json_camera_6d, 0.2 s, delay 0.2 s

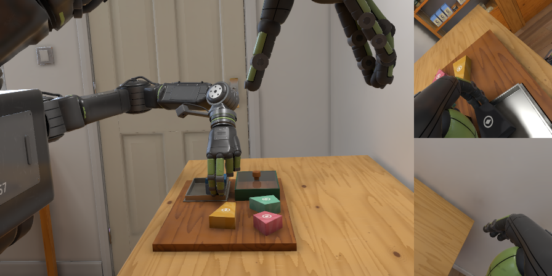R 105 -61 415, 5 98 18, 99 -3 -11, 96, tips 15 -12 123, 21 106 124, 4 106 125, -13 107 122, -28 104 102. L 26 112 972, 6 98 17, 9 -18 98, 54, tips 15 -11 124, 24 -79 125, 6 -79 125, -10 -42 56, -22 -41 51. Base. Camera 324, -5 -98 -18
{"right": {"position": [0.105, -0.061, 0.415], "rotation": [0.105, -0.181, 0.978, 0.993, -0.033, -0.112], "gripper": 0.096, "thumb": [0.015, -0.012, 0.123], "index": [0.021, 0.106, 0.124], "middle": [0.004, 0.106, 0.125], "ring": [-0.013, 0.107, 0.122], "little": [-0.028, 0.104, 0.102]}, "left": {"position": [0.026, 0.112, 0.972], "rotation": [-0.994, 0.042, 0.099, 0.090, -0.177, 0.980], "gripper": 0.054, "thumb": [0.015, -0.011, 0.124], "index": [0.024, -0.079, 0.125], "middle": [0.006, -0.079, 0.125], "ring": [-0.010, -0.042, 0.056], "little": [-0.022, -0.041, 0.051]}, "base": [0.000, 0.000, 0.000]}

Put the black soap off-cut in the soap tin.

{"right": {"position": [0.105, -0.061, 0.415], "rotation": [0.104, -0.182, 0.978, 0.993, -0.032, -0.112], "gripper": 0.096, "thumb": [0.015, -0.012, 0.123], "index": [0.021, 0.106, 0.124], "middle": [0.004, 0.106, 0.125], "ring": [-0.013, 0.107, 0.122], "little": [-0.028, 0.104, 0.102]}, "left": {"position": [0.026, 0.112, 0.972], "rotation": [-0.994, 0.041, 0.098, 0.089, -0.179, 0.980], "gripper": 0.065, "thumb": [0.015, -0.005, 0.124], "index": [0.024, -0.084, 0.125], "middle": [0.006, -0.084, 0.125], "ring": [-0.010, -0.042, 0.056], "little": [-0.021, -0.041, 0.052]}, "base": [0.000, 0.000, 0.000]}
